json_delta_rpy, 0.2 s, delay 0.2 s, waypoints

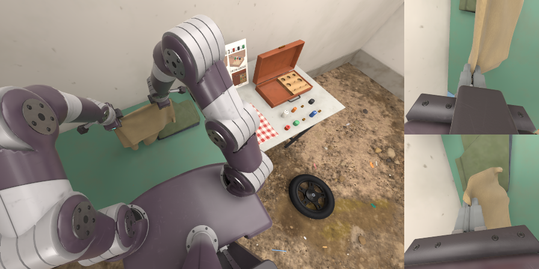R 516 -42 312, 49 2 -87, -87 -6 -49, 4. L 494 166 308, 48 3 -88, -88 -6 -48, 7. Base. Camera 1 -25 895, 42 -18 -89, -40 -92 0

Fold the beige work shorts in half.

{"right": {"position": {"x": 16.8, "y": 41.3, "z": -13.0}, "rotation": {"roll": 0.0, "pitch": -3.6, "yaw": 0.3}, "grip": 0.00}, "left": {"position": {"x": 16.7, "y": 41.0, "z": -11.7}, "rotation": {"roll": 0.8, "pitch": -3.6, "yaw": -0.1}, "grip": 0.06}}
